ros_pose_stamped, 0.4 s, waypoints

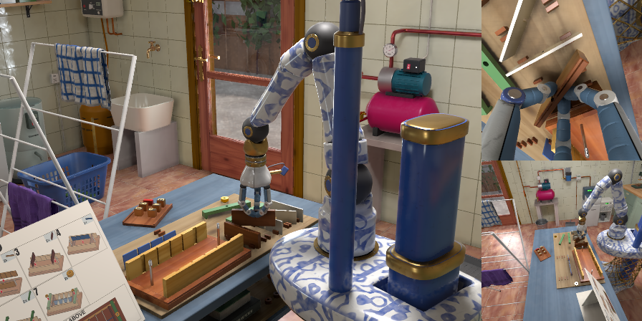R 381 25 88, 1 1 -100, -69 72 0, 6, tips 0 -15 146, 6 7 143, -6 7 143. Base. Camera -812 1000 785, 75 -58 -33, -62 -78 -2
pose: {position: {x: 0.3807, y: 0.0255, z: 0.0878}, orientation: {x: -0.375, y: 0.927, z: 0.001, w: 0.006}}
gripper: {position: 0.0065}
thumb: {thumb_x: 0.0000, thumb_y: -0.0150, thumb_z: 0.1456}
index: {index_x: 0.0059, index_y: 0.0072, index_z: 0.1427}
middle: {middle_x: -0.0060, middle_y: 0.0072, middle_z: 0.1426}
base: {forward: 0.0000, left: 0.0000, turn_left: 0.000}

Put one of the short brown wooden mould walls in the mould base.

pose: {position: {x: 0.3791, y: 0.0336, z: 0.1369}, orientation: {x: -0.378, y: 0.926, z: 0.002, w: 0.010}}
gripper: {position: 0.0000}
thumb: {thumb_x: 0.0000, thumb_y: 0.0023, thumb_z: 0.1362}
index: {index_x: -0.0058, index_y: -0.0038, index_z: 0.1335}
middle: {middle_x: 0.0057, middle_y: -0.0038, middle_z: 0.1334}
base: {forward: 0.0002, left: -0.0007, turn_left: 0.000}
